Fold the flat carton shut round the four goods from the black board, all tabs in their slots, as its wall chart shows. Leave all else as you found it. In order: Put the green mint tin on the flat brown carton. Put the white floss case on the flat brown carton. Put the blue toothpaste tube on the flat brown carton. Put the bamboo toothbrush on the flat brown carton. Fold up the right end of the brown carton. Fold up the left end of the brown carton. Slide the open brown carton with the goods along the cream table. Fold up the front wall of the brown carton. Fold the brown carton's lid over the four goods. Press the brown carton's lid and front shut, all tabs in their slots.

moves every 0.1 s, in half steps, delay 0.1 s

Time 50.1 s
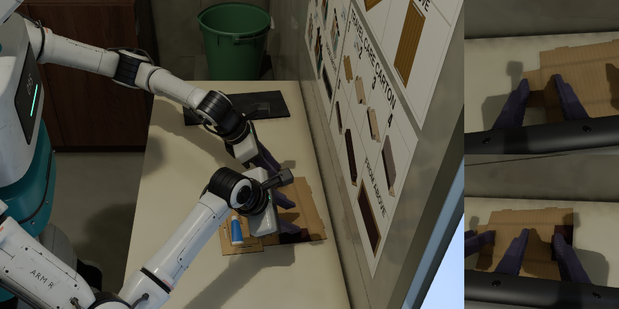C540 R539705439553573543514543411045e455677357 L534709476558581509515500401045e442662522

hold
hold
L501512496497502504500
L501498496495502503500
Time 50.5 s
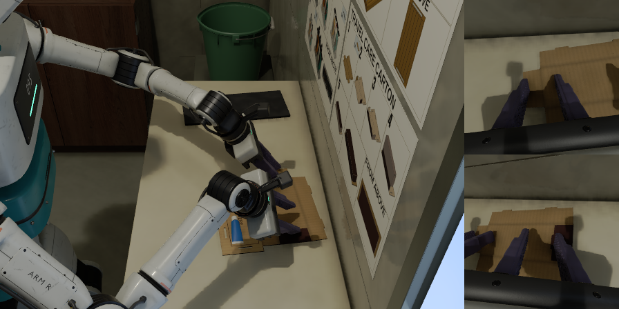C540 R539705439553573543514543411045e455677356 L534709476558581509515500401045e442662522

L499490506493502503500
L498484522492502501500
L499492528492500499500
L500506526494500499500
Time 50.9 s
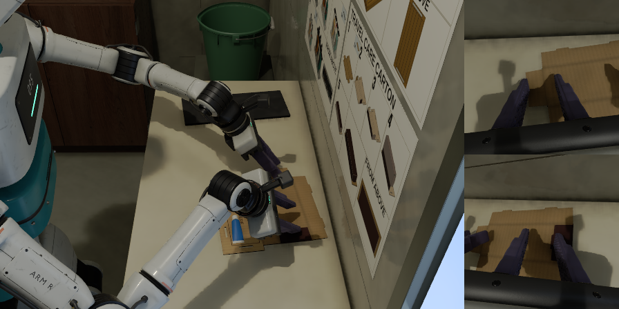C540 R539705439553573543514543411045e455677357 L534706479557582504513495401045e441661526

L500516514
L500522500
L502518490
L505508485
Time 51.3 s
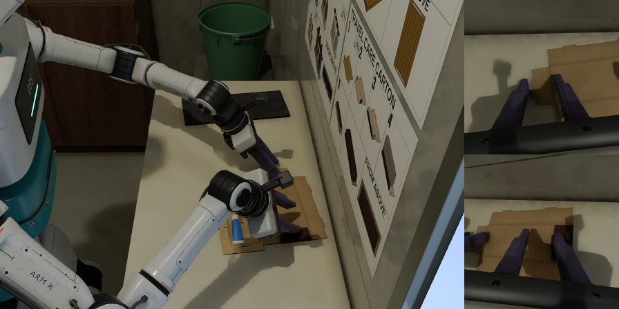C540 R539705439553573543514543411045e455677357 L533709481558582503514494401046e439663528

L503508482
L503506484
L502500486
L502492486
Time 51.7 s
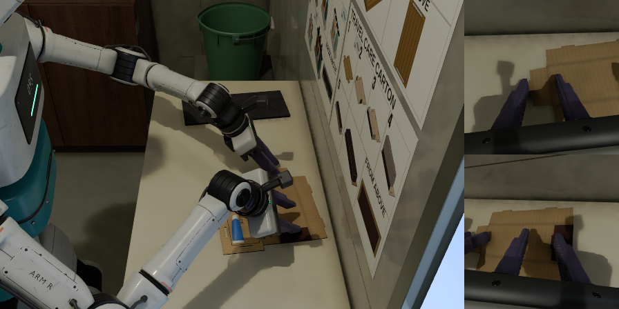C540 R539705439553573543514543411045e455677357 L534709480557582504514495401046e439663527

L503484484
L503480484
L503492494
L501506506
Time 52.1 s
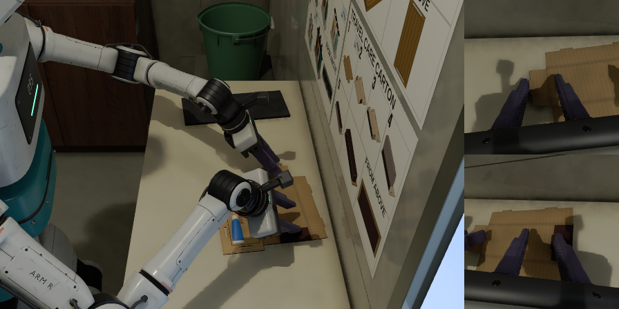C540 R539705439553573543514543411044e455677357 L534706480557582504514495401046e440661527

L501510508
hold
hold
hold
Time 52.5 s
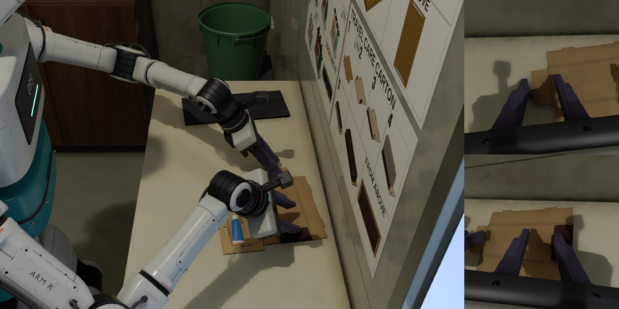C540 R539705439553573544514543411044e455677357 L534707481558582502513494401045e439662528

hold
hold
L502502502
hold
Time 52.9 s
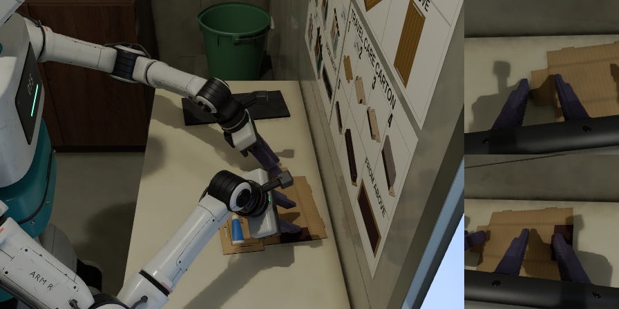C540 R539705439553573544514543411044e455677357 L534707481558582502513494401045e439662528

hold
hold
L502512502500498502500
L504520503498498502500
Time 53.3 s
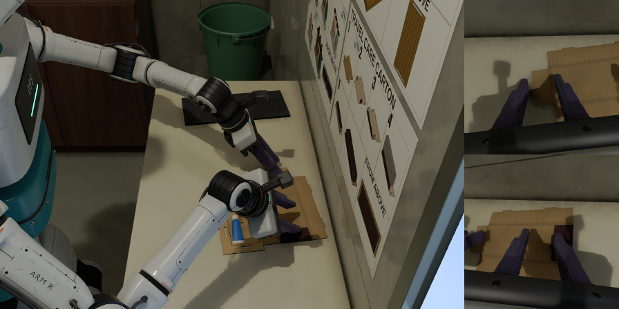C540 R539705439553573544514543411044e455677357 L534707481558582502513494401045e439662529

L505516493
L504506487
L505502485500500500500
L504498487
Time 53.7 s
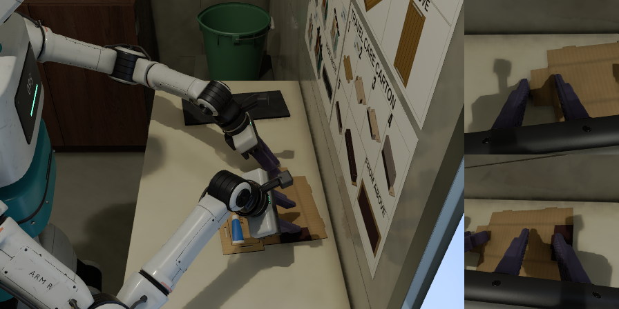C540 R539705439553573544514543411044e455677357 L534709480557582504515494401046e439663527

L504492489
L504488489
L504486487494502499500
L505484483492502499500
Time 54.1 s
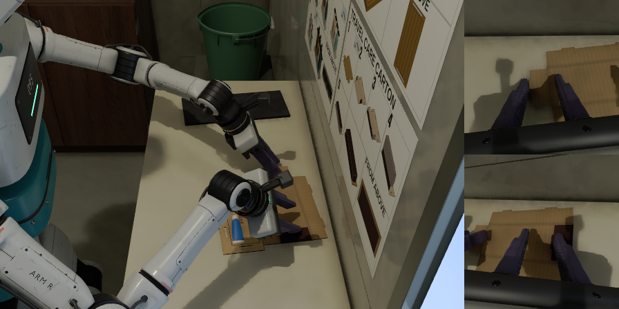C540 R539705439553573543514543411044e455677357 L534707480557582503515494401046e440662527

L504484478492502499500
L504486476492502499500
L505490472488502498500
L505492470484502497500
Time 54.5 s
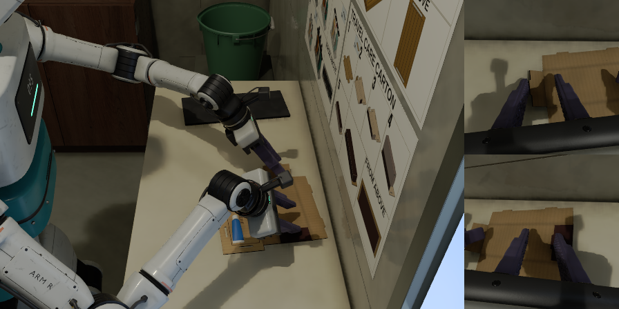C540 R539705439553573543514543411044e455677357 L535703477558582499515489402045e441661526

L505496470482502497500
L505498472482500497500
L507498471478500498500
L507500469474500498500
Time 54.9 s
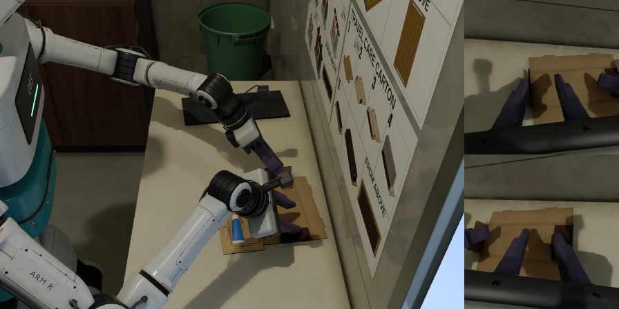C540 R539705439553573544514543411044e455677357 L536702471559580488514475404045e439663526

L505508472474500496500
L504518478476500496500
L503524484482500497500
L504526490488500498500
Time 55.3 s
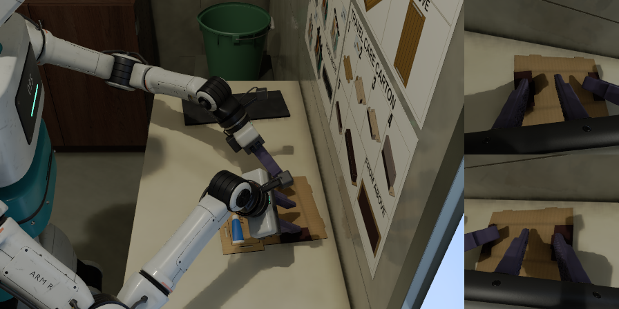C540 R539705439553573544514543411044e455677357 L536704466561575475514459410045e436667527

hold
L501516496
hold
hold
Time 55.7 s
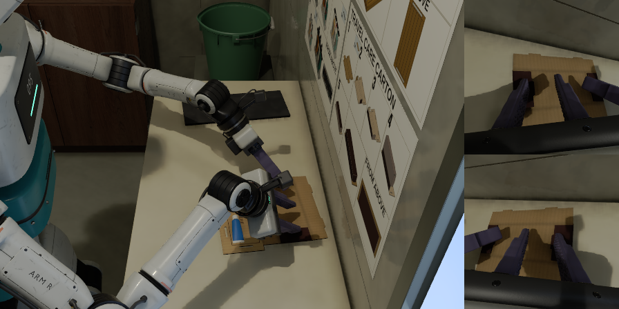C540 R539705439553573544514543411045e455677357 L536705466563573473513456411045e435669527

R503506492493500505500
R507494483483502503500
R511488473474502498500
R509488469468500497500
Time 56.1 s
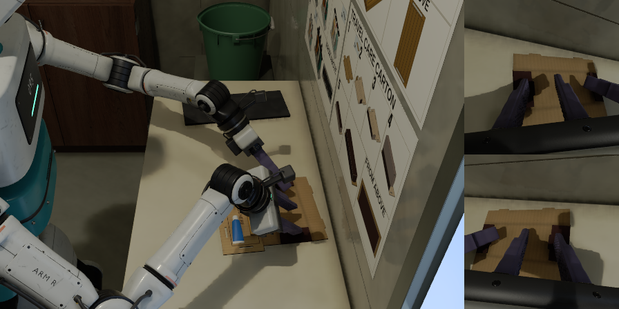C540 R540703436553577534513532406045e459674358 L536705465563573473513456411045e435669527

R508502465466500496500
R506514465466500496500
R505524468468500497500
R506526475472500495500e516480501
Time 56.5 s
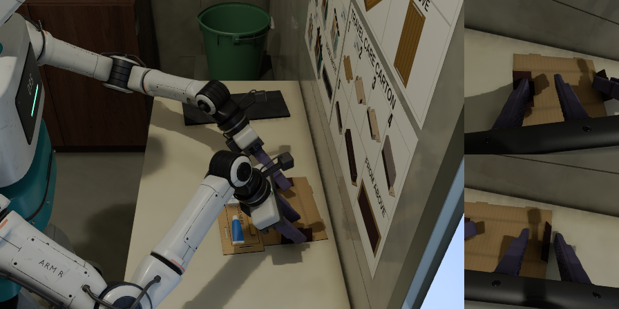C540 R541706429556582514514507401045e462671360 L536705465563573473513456411045e435669527

R505516485484500497500
hold
R500502500
R500502502500500500460
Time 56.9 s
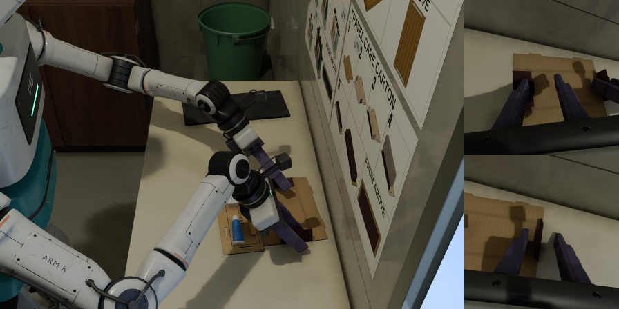C540 R542707427557582508514500401045e464669359 L536705465563573473513456411045e435669527

R502502500500500500460
R502502500500500500460
R502502500500500500466
hold
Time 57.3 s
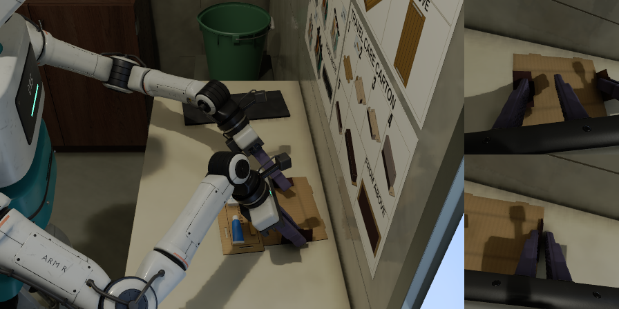C540 R542707427557582508514500401002e464669359 L536705465563573473513456411045e435669527

hold
hold
hold
L500514500
